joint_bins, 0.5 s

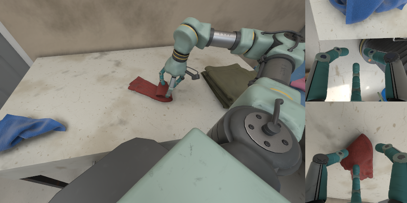R joints 94 87 -89 125 -118 101 118, 360 -403 844, 13 11 -99, 34 93 15, 59, tips 0 -29 147, 48 28 147, -25 14 147. L joints 108 57 -102 97 -99 99 -82, 491 296 898, 0 -25 -97, -1 -97 25, 39, tips 0 28 146, 24 -14 147, -24 -14 146. Torso joints 229. Base. Head -42 50. Camera 81 -52 1260, 48 -43 -77, -67 -74 0

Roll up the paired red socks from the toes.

115 135 121 123 139 93 110 106 128 128 128 128 128 128 128 128 128 128 128 128 128 128 128 128 71 128 128 128 128 128 128 128 128 128 128 128 128 128 128 128
